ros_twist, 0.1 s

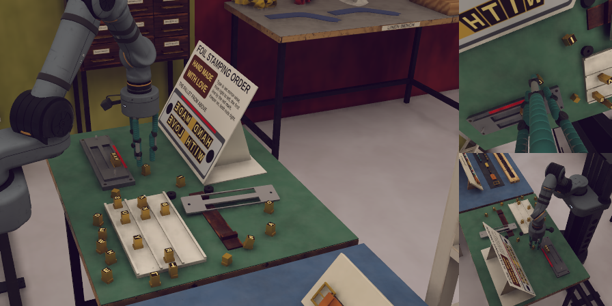R 486 237 39, 0 -1 -100, 38 -92 1, 36. Base. Camera 80 -1230 853, 37 81 -47, 91 -40 2

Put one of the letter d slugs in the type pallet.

twist: {linear: {x: -0.002, y: -0.001, z: -0.078}, angular: {x: 0.00, y: 0.00, z: 0.00}}
gripper: {position: 0.029}
cmd_vel: {linear: {x: 0.000, y: 0.000}, angular: {z: 0.00}}
